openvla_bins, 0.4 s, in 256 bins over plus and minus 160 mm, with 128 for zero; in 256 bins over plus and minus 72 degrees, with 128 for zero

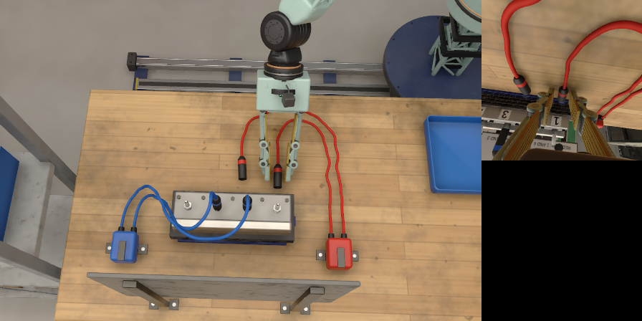R 91 23 1228, -2 91 41, 100 3 -2, 37. Camera 1184, -1 -36 -93

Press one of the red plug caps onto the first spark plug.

128 128 128 128 128 128 0
